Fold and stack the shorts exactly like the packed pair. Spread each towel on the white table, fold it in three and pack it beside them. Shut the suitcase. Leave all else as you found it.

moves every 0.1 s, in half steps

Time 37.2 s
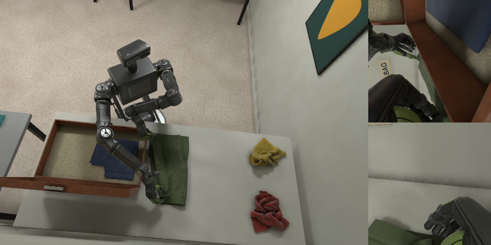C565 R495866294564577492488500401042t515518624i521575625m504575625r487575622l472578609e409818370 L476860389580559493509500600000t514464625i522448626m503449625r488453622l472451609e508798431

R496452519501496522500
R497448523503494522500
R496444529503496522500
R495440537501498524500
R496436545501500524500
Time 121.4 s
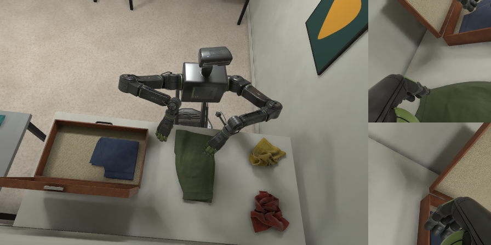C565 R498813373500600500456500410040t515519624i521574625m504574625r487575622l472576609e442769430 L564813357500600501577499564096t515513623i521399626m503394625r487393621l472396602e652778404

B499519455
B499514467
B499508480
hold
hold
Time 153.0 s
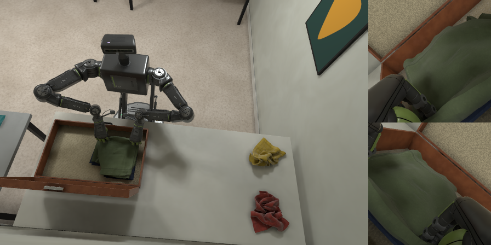C565 R400871386512598487517485403004t517533625i522551626m504552624r488548621l472549609e320798426 L445872382495599487522514596003t517467625i521449626m508450626r487453622l472451609e528810407

Re502502498
L503502504502500498500
hold
hold
hold
R501500506504500499500 L501500506502500500500i498522490
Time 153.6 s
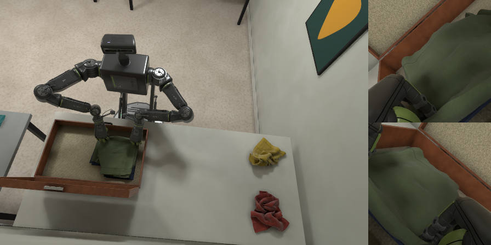C565 R400872387512599489517487402004t517533625i522551626m504552624r488548621l472549609e320798426 L446873382496599488523512597003t517467625i521449626m508450626r487453622l472451609e528810406

R501500510t502532486i497482492m500496498r500501499l499503501 L501498508504500499500t502469486i498517492m497508495r500497500l500497500
R501496510504500501500t500514495i499498498m500506500r499510501l498510501 L501494510506500499500t500487495i500501499m496495500r500490501l499490501
R502492512506500501500t498496499i499514499m500513501r500515501l499516501 L502492512506500499500t498504499i499488500m496484501r499479502l499482501
R501488510506500501500t498490500i499516499m500514501r500518501l501516500 L501490510504500499500t498509500i499484499m498483500r500485499l501481500
R501486506t498488500i499515498m500513501r500512500l501509499 L501486506504500499500t498511500i499485498m499486498r501492499l501488499
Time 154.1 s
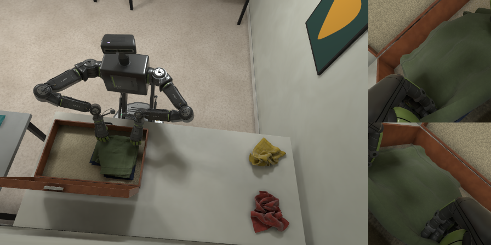C565 R400871389511599494517492402018t515530624i521563625m504564625r488563622l471565610e320796426 L446872384496600493522508597018t516470624i521438626m504436626r487435623l471434610e528809407

R500486502502500500500i500508500m500507501l501507499 L501484504t499507501i499491499m499493499r501496498l501495499
R500486502t500498500i500502500m500501500 L500484502502500500500t500502501i499498500m500499500
R500486502502500500500t500501500 L500486502
R500486502502500502500 L498486502502500500500t500499500i500502500r500499500
R500484502502500502500i500499500 L498484502m500501500
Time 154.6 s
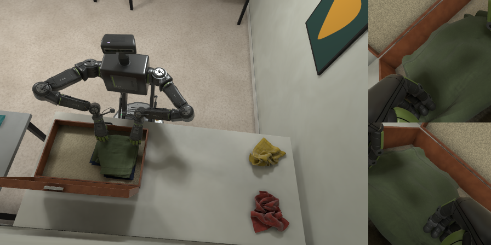C565 R400868390511599496517494402030t515524624i521570625m504569625r487569622l472571609e320793426 L446869385497600495522505597030t515476625i520430625m504431625r488431621l472429609e529806407

R500484502 L500482502
R500482502502500500500 L500484502502500500500
R500482502 L500484502
R500482502502500500500e501482504 L500482502502500500500
R500484502e503482504 L500482502
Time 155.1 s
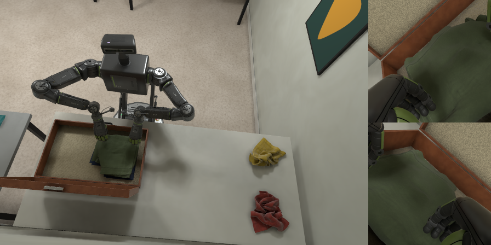C565 R400864390511599498517496402029t515525624i521569625m504569625r487569622l472571609e320790428 L446864385497600497522504597029t515476625i521431625m504431625r488431621l472429609e529804407

R500488502 L500488502
hold
hold
hold
R500474500501502504500t500489500i500511500m500511500r500511500l500511500 L500470500502500498500t500511500i500489500m500488500r500488500l501490500e498474500
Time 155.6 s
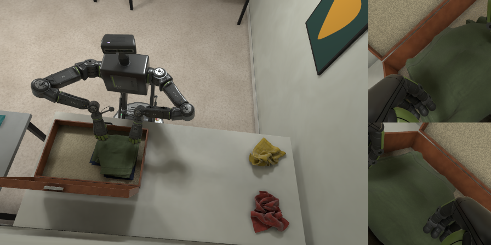C565 R400862390511599498517496402029t515525624i521569625m504569625r487569622l472571609e320788428 L446863385497600497522504597029t515476625i521431625m504431625r488431621l472429609e529803407

R498448500501504508500 L502440502e499458504
R498432502502504512500i500509500r500509500 L504424501502500498500l500491500e505450509
R496426503502506512500 L506422503504500497500
R494422503501506510500 L510418501504500497500
R490418501503504508500 L516416500
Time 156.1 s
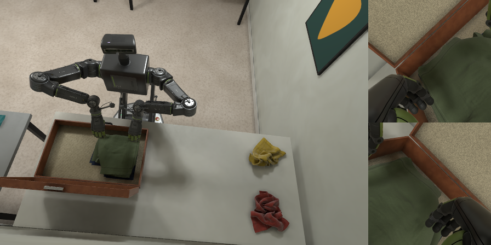C565 R399845390502600499513499401051t515514624i521580625m504580625r487581622l472582609e323775431 L448844385499600499522501597051t515486625i521420625m504419625r488419621l472417609e530791410

R482418504503504504500e491458540 L526416499502498500500
R473418510500504502500 L538418497500496500500
R465420513 L550420495500496500500
R459424514500502500500 L560426496
R455432514500502500500 L566434495500498498500e543490551
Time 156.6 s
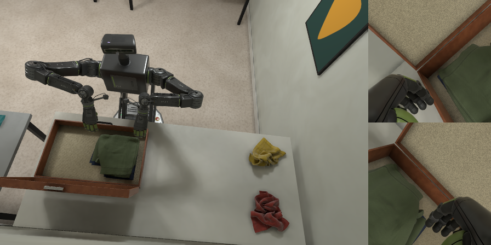C565 R391823392500600500510500401052t515514624i521580625m504580625r487581622l472582609e317768444 L459823384499600500520500598052t515487625i521420625m504419625r488419621l472417609e540785420

R454436516 L568440493500496498500e541494549
R454444516500502502500 L566448493e536502546
R459454514 L558458496500498500500
R477474509 L536476499
R493490505
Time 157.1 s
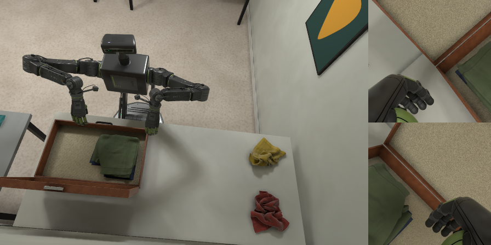C565 R381811395500600500509500400052t515514624i521580625m504580625r487581622l472582609e310770455 L475810382500600500518500598052t515487625i521420625m504419625r488419621l472417609e548785431

hold
hold
hold
hold
R502510486500492500500t500506500i500490500m500490500r500490500l500495500
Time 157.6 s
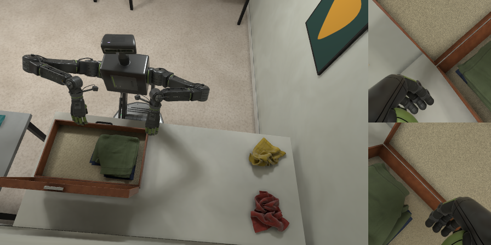C565 R381810395500600500509500400052t515514624i521580625m504580625r487581622l472582609e310770455 L475811382500600500517500598052t515487625i521420625m504419625r488419621l472417609e548785431

R502522467500482500500
R500528458500474500500i500495500m500495500r500494500l500495500e496518484
R502532455500472498500t500504500i500497500m500497500r500497500l500495500
R502536453500470498500l500495500
R504538451500468500500t500503500 L500498502
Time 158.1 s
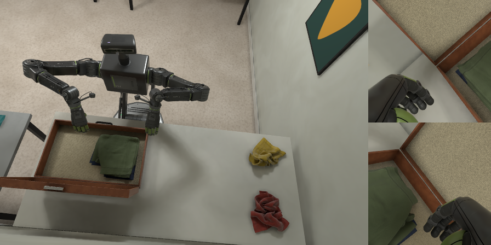C565 R381819384500600500532500405034t515521624i521570625m504570625r487571622l472574609e310775450 L475811382500600500518500598052t515487625i521420625m504419625r488419621l472417609e548785431

R505540449500466500500
R507544449500466500500t501508499i500496500m500498500
R507548449498464500500t500502500i500499500m500499500
R507548449498464498500t501507499i500496499m500498499
R507550449500464498500t500497501i500502500m500502500e517530459
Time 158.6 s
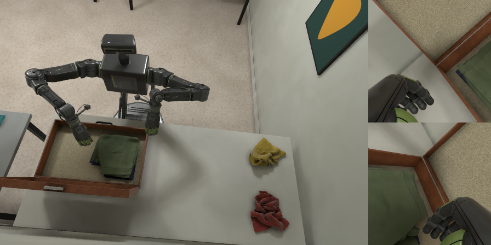C565 R383831369500600500561500421026t515527624i521567625m504568625r487570622l472572609e312784439 L475811382500600500517500598052t515487625i521420625m504419625r488419621l472417609e548785431

R507552451500462500500e522530457
R510552452498462500500
R510550454498464500500
R510550456498466500500
R509550460498468500500
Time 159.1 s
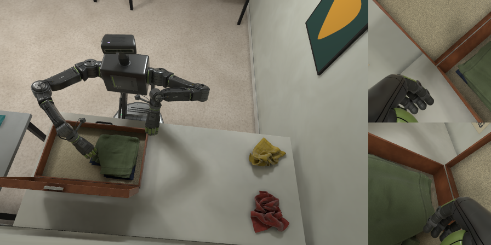C565 R386846355500600500584500445031t515524625i521569625m504570625r487570622l472572609e320794426 L475811382500600500517500598052t515487625i521420625m504419625r488419621l472417609e548785431

R509548464500470500500
R510544466500470500500
R510540470498474500500
R507536475498478500500
R504520487500486500500
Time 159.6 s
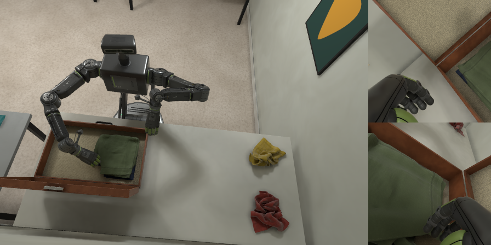C565 R388858346500600500595500469031t515524625i521569625m504570625r487570622l472572609e330805417 L475811382500600500517500598052t515487625i521420625m504419625r488419621l472417609e548785431

R502504498
R498496502498500500500
hold
R498500502
R498510502e502498500
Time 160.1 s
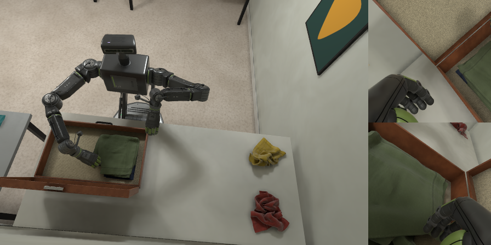C565 R388859345500600500596500471031t515524625i521569625m504570625r487570622l472572609e331806416 L475811382500600500518500598052t515487625i521420625m504419625r488419621l472417609e548785431

R499520504
R499524504
R497530506
R497532506
R497532506
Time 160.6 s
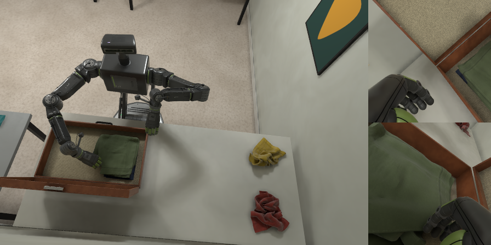C565 R388867346500600500596500471031t515524625i521569625m504570625r487570622l472572609e331809416 L475811382500600500517500598052t515487625i521420625m504419625r488419621l472417609e548785431

R497528506
R497522506
R499512504
hold
hold
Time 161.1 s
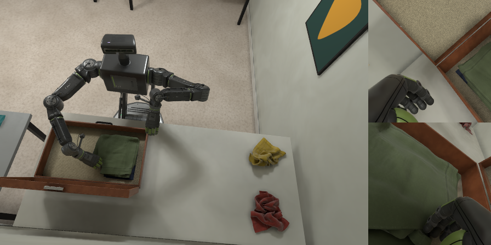C565 R387872347500600500596500470032t515524625i521570625m504570625r487570622l472572609e330812417 L475811382500600500517500598052t515487625i521420625m504419625r488419621l472417609e548785431

hold
Rt500506500i500496500m500496500r500494500l500495500
hold
Rt500506500i500495500m500496500r500494500l501495500
Rt500505500i500495500m500496500r500494500l501495500
Rt500504500i500495500m500496500r500494500l500495500
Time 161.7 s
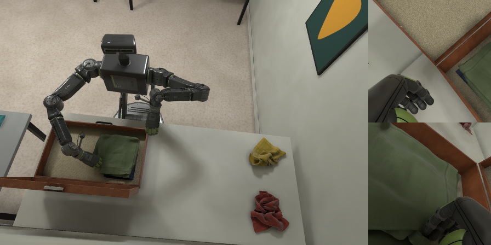C565 R387872347500600500596500470019t515531625i521565626m504564625r487562622l473565609e330812417 L475811382500600500517500598052t515487625i521420625m504419625r488419621l472417609e548785431

Rt500505500i500494500m500496500r500494500l500495500
Rt500505500i500494500m500496501r500494500l500495500
Rt499505499i500493499m500496500r500494499l500495500
Rt499505500i500492499m500495500r500494499l500495500
Rt500505500i500493500m500494500r500494500l500495500
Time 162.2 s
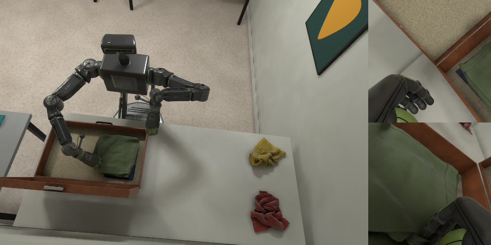C565 R387872347500600500596500470005t515538625i521558626m504558625r487552621l472557609e330812417 L475811382500600500517500598052t515487625i521420625m504419625r488419621l472417609e548785431

Rt500504500i500493500m500495500r500495500l500495500
Rt500506500i500492499m500494500r500496500l500495500
Rt500506500i500491498m500494500l500494500
Rm500494500
Ri499493498m500499499
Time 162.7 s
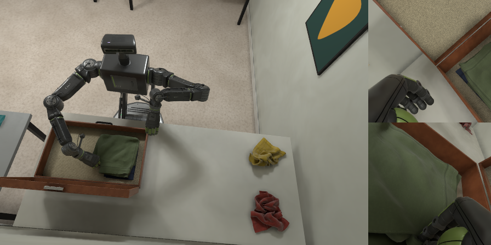C565 R387872347500600500596500470000t514541626i522554627m504550626r487547622l472549609e330812417 L475811382500600500517500598052t515487625i521420625m504419625r488419621l472417609e548785431

Rt502519493i498486494m500495497
Rt504532486i497479491m500491495
Rt506540480i496475488m501489495
Rt506537481
Rm501489494
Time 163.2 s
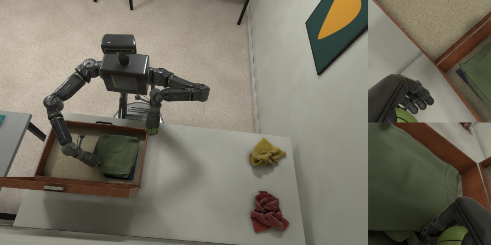C565 R387872347500600500596500470000t515547624i522552626m507550627r487547622l472549609e330812417 L475811382500600500518500598052t515487625i521420625m504419625r488419621l472417609e548785431

hold
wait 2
R494492499
R488486498
R483484496
R484484498
